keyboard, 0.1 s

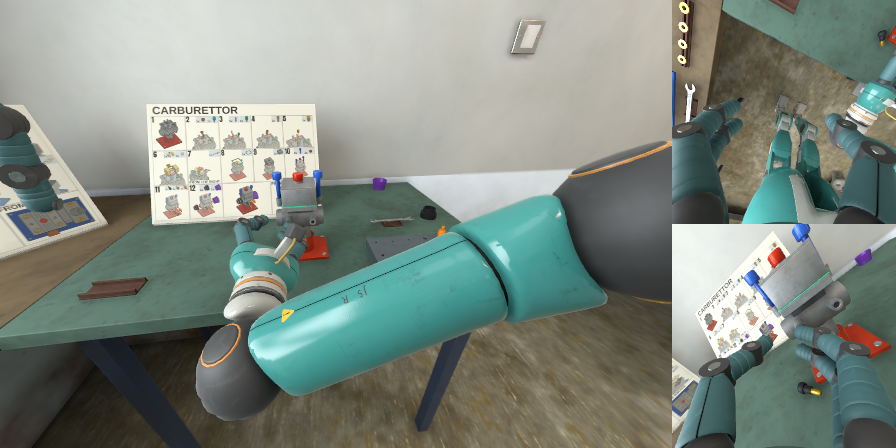R -108 193 342, -14 -1 99, 81 57 12, 24, tips 0 -21 146, 12 19 145, -12 20 146. L -275 60 132, 1 100 1, 87 -1 49, 95, tips 0 56 146, 12 -55 147, -12 -56 147. Base. Head -9 29. Camera 282, 0 48 88, 100 0 0

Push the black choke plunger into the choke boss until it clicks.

R> a1 w2 index 0 0 1
